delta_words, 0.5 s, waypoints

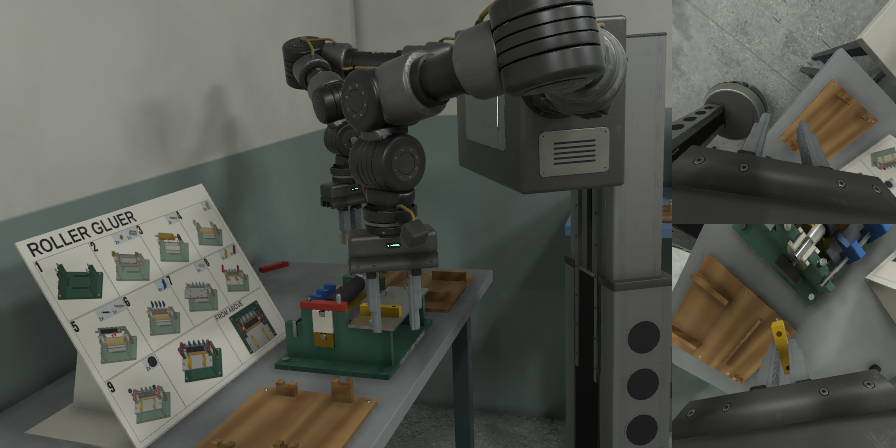R 7 374 1577, 0 100 0, -83 0 -55, 13. L 55 340 952, 0 100 -1, -100 0 -5, 38. Base. Camera 527, -1 21 98, 100 7 0

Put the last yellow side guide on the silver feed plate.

R right 79 up 8 near 182 ccw 32 close 13 L right 0 B500500500
